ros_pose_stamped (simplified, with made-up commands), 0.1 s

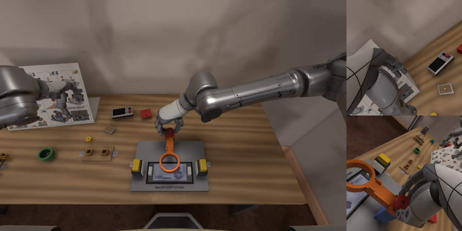R 462 15 155, 0 -1 -100, -11 99 -1, 26, tips 15 28 134, 24 72 134, 4 69 136, -11 46 60. L 542 391 213, 0 0 -100, -100 1 0, 73, tips 11 -7 134, 25 -96 136, 7 -95 135, -11 -43 71. Base. Head 0 52. Camera 132 2 677, 62 0 -79, 0 -100 0
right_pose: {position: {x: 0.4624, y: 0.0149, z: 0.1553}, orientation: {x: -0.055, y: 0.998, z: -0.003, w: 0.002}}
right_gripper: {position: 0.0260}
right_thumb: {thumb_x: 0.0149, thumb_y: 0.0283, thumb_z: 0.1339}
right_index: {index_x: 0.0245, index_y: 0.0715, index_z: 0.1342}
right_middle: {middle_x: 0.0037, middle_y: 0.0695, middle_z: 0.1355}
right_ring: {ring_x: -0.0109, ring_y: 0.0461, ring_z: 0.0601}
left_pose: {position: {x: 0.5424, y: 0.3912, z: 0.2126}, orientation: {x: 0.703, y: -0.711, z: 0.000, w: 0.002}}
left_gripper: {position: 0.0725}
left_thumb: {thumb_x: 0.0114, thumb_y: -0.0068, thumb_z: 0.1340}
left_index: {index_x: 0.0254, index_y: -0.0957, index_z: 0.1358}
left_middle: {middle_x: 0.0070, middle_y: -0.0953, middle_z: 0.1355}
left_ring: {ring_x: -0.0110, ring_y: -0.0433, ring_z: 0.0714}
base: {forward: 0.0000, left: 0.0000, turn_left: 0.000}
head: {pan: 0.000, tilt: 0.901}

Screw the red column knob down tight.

right_pose: {position: {x: 0.4596, y: 0.0145, z: 0.1547}, orientation: {x: -0.024, y: 1.000, z: -0.004, w: 0.002}}
right_gripper: {position: 0.0110}
right_thumb: {thumb_x: 0.0169, thumb_y: 0.0693, thumb_z: 0.1169}
right_index: {index_x: 0.0238, index_y: 0.0582, index_z: 0.1301}
right_middle: {middle_x: 0.0053, middle_y: 0.0462, middle_z: 0.1243}
right_ring: {ring_x: -0.0108, ring_y: 0.0456, ring_z: 0.0604}
left_pose: {position: {x: 0.5421, y: 0.3914, z: 0.2127}, orientation: {x: 0.703, y: -0.711, z: 0.000, w: 0.002}}
left_gripper: {position: 0.0728}
left_thumb: {thumb_x: 0.0118, thumb_y: -0.0065, thumb_z: 0.1341}
left_index: {index_x: 0.0254, index_y: -0.0959, index_z: 0.1358}
left_middle: {middle_x: 0.0070, middle_y: -0.0955, middle_z: 0.1355}
left_ring: {ring_x: -0.0110, ring_y: -0.0433, ring_z: 0.0715}
base: {forward: 0.0000, left: -0.0001, turn_left: 0.000}
